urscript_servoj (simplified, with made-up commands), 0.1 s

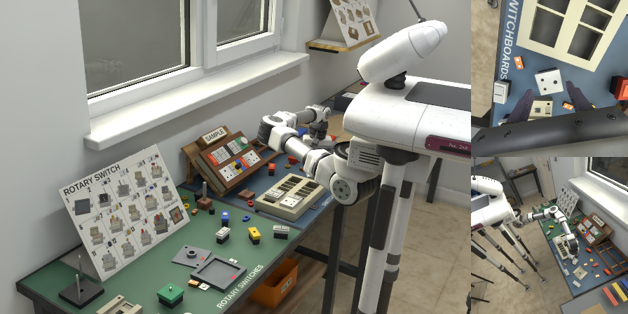R joints 19 97 97 84 82 84 -39, 526 -506 79, 0 1 -100, 89 46 0, 63. Torso joints 665. Base. Camera -72 1303 971, 43 -80 -42, -88 -48 3
servoj([0.3302, 1.6964, 1.6976, 1.4663, 1.4292, 1.4648, -0.6836])
rq_move(110)
set_torso([0.665])
set_base([0.000, 0.000, 0.0000])

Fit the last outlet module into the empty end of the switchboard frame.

servoj([0.3295, 1.6862, 1.7067, 1.4703, 1.4415, 1.4506, -0.6856])
